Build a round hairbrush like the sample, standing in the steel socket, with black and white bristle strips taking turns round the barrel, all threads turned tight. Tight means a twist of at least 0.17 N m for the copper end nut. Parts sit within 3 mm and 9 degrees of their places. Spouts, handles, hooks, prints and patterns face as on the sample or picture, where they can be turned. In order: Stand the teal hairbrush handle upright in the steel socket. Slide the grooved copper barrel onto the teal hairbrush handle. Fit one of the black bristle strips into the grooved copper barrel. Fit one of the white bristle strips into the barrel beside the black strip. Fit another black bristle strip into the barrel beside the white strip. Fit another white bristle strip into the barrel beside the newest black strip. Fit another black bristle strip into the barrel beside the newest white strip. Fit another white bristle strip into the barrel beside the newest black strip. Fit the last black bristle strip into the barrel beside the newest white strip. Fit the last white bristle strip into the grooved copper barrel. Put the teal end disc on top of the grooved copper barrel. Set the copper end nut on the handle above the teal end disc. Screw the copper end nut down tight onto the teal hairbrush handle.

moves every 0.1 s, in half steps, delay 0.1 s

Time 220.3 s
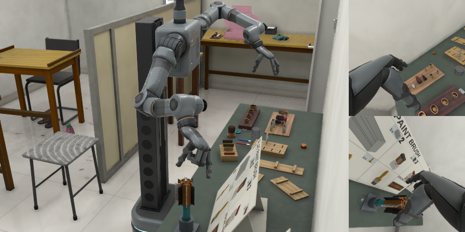C522 R516656527471589465576499434067t517490622i529603624m506544575r487540567e473639633 L625642752492599486411499546096t517513622i529394623m506393625r482393621e571573849

R541506556502498499500t500515501i499488500
R543504557502496499500t500512500i499489500
R542504555t500512500i499488500
R547508565501496498500t500515500i499488500
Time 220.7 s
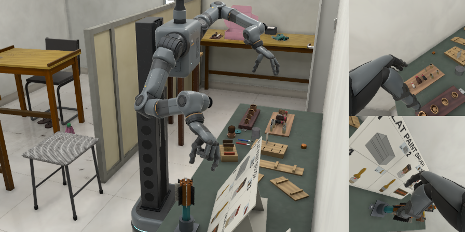C522 R525657539473590465577498436040t517508624i527586625m506544575r487540567e473643638 L625642752492599486411499546096t517513622i529394623m506393625r482393621e571573849

R556510576502496499500i499488500e496520526
R560508583502496499500t500508500i499488500
R562508584502496501500t500506500i499488500
R564510586502494501500t499508500i499494500
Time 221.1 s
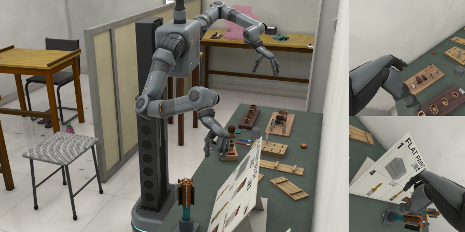C522 R539659558475590465579498439017t517522624i525569625m506544575r487540567e473649645 L625642752492599486411499546096t517513622i529394623m506393625r482393621e571574849

R564510586502494499500t499508500i499494500
R560510585502496499500t500504500
R561512588502496501500
R561510590502496501500t501505498i500493498m500500499r500500499
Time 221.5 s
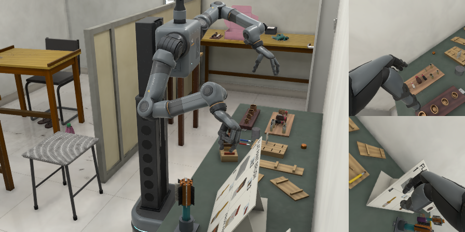C522 R553662577476591465581499442008t517529624i525563625m506544575r487540567e476653650 L625642752492599486411499546096t517513622i529394623m506393625r482393621e571574849

R561510588502496501500t500502500i500499500m500501500r500500501
R559512587502496501500t500501500m500500501r500500501
R559512589502496501500m500500501
R559512589502494501500
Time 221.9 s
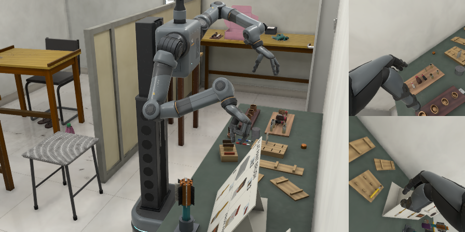C522 R566664597477591465583499444005t517531624i525561625m506544575r487540567e481657654 L625642752492599486411499546096t517513622i529394623m506393625r482393621e571574849

R559512589r500500499
R559514589502496501500
R559516587500496500500
R559518589500496500500
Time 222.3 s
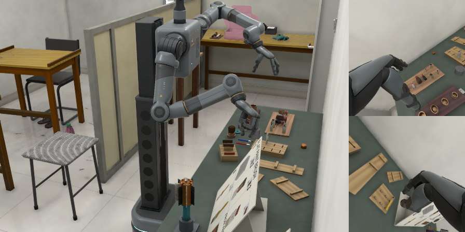C522 R578667614478591464585500447006t517531624i525562625m506544575r487540566e487659657 L625642752492599486411499546096t517513622i529394623m506393625r482393621e571574849

R557518588502496501500
R557520588502496501500e545508516
R557522586500496500500
R557526586500496500500
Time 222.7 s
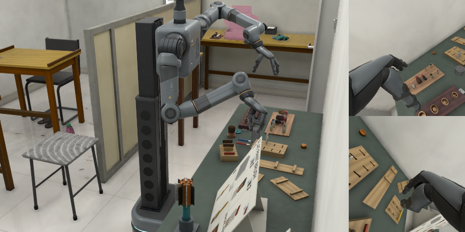C522 R592672636478591463586500449005t517531624i525562625m506544575r487540566e500662662 L625642752492599486411499546096t517513622i529394623m506393625r482393621e571574849

R555528586502496501500
R557530586502496501500
R558532585500496500500e549496511
R554536577501496498500e547492496
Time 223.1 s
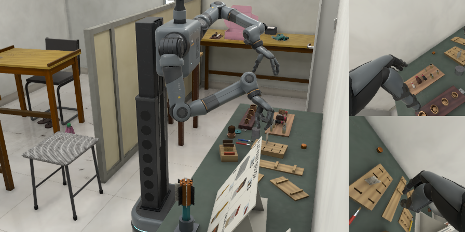C522 R605678655479590463588501452005t517531624i525562625m506544575r487540566e511662667 L625642752492599486411499546096t517513622i529394623m506393625r482393621e571573849

R547536565501496498500e544490494
R534526546e535490490
R521514527e521492494
R509508513
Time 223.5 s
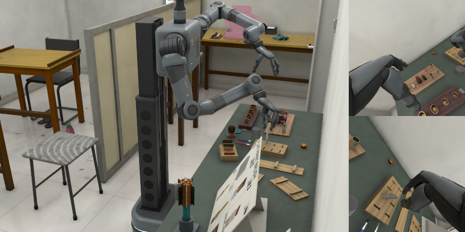C522 R613684665480590462588500453005t517531624i525562625m506544575r487540566e518661666 L625642752492599486411499546096t517513622i529394623m506393625r482393621e571574849

hold
R498500499500498500500
hold
R500500500
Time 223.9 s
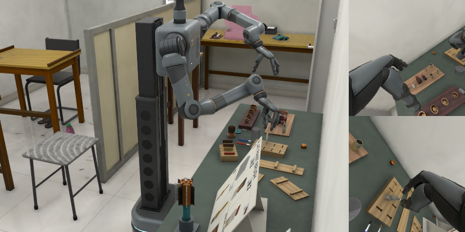C522 R614684666480590462589500454005t517531624i525562625m506544575r487540566e519660666 L625642752492599486411499546096t517513622i529394623m506393625r482393621e571573849

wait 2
R500508500
R501518498
R499526498
R498528499
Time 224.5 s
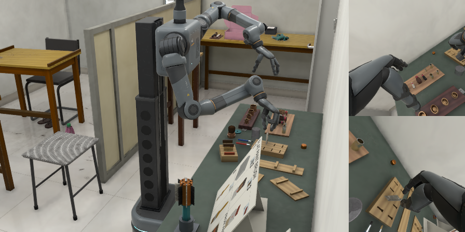C522 R614686666480590462589500454005t517531624i525562625m506544575r487540566e519660666 L625642752492599486411499546096t517513622i529394623m506393625r482393621e571573849

R500526500
R500520500
R500512500
R500504500
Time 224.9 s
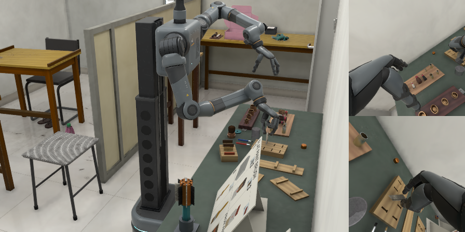C522 R614692666480590462589500454005t517531624i525562625m506544575r487540566e517661666 L625642752492599486411499546096t517513622i529394623m506393625r482393621e571573849

hold
hold
Rt505503501i500495499
hold
Rt505504500i500495498
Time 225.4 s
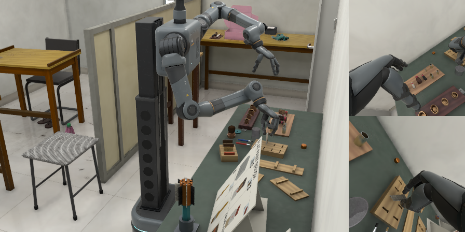C522 R614692666480590462589500454003t519532624i525559625m506544575r487540566e518661666 L625642752492599486411499546096t517513622i529394623m506393625r482393621e571573849

Rt502506499i499495498
Rt501506499i499495498
Ri500495498
Rt501504499i500495498
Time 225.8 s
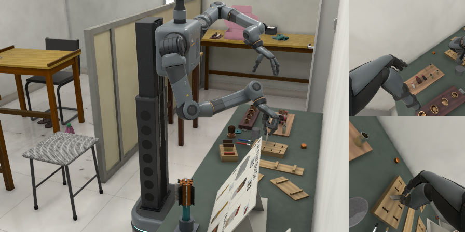C522 R614692666480590462589500454000t523537624i524554623m506544575r487540566e518661666 L625642752492599486411499546096t517513622i529394623m506393625r482393621e571573849

Rt501506499
Rt502507498
Rt502507498
Rt502509497
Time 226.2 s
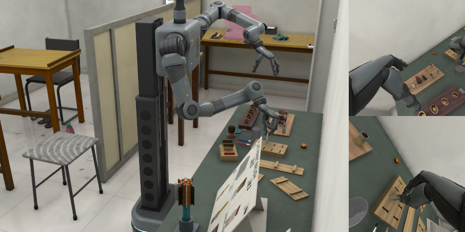C522 R614692666480590462589500454000t523538624i524554623m506544575r487540566e518661666 L625642752492599486411499546096t517513622i529394623m506393625r482393621e571573849

Rt501509497
R500498500
R500488500
R500476500
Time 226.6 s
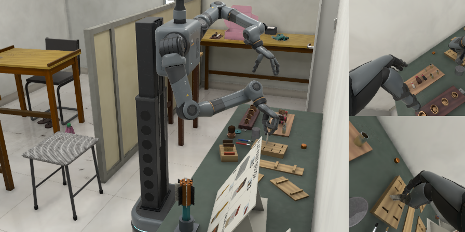C522 R614691666480590462589500454000t523539624i524554623m506544575r487540566e518661666 L625642752492599486411499546096t517513622i529394623m506393625r482393621e571573849

R499462502
R499446502
R500430500
R501424498
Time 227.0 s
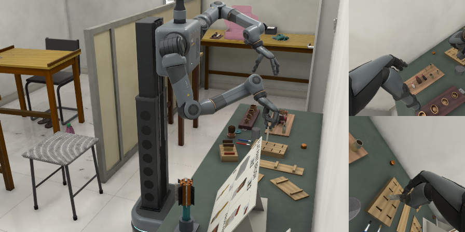C522 R614680666481591462589500454000t523539623i524554623m506544575r487540566e520660666 L625642752492599486411499546096t517513622i529394623m506393625r482393621e571573849

R500438500e523492494
R500460500500500500500
R501482498
hold
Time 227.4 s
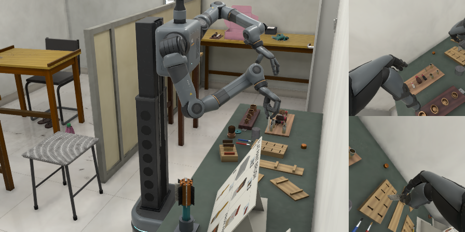C522 R614670666481591462589500454000t523539623i524554623m506544575r487540566e524659666 L625642752492599486411499546096t517513622i529394623m506393625r482393621e571573849

R500500500
hold
R498500499
R493498489500502500500
R485496474500504500500
R473492452501506498500
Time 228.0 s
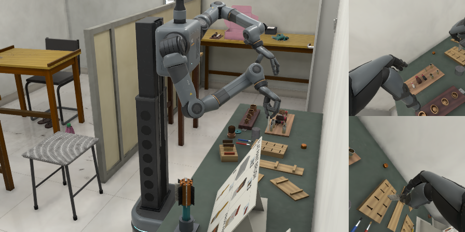C522 R613670665480591462588500453000t523539623i524554623m506544575r487540566e522659665 L625642752492599486411499546096t517513622i529394623m506393625r482393621e571573849

R461488430501510498500
R452484416500512500500
R448482411500514500500
R446480408498514499500e454498465
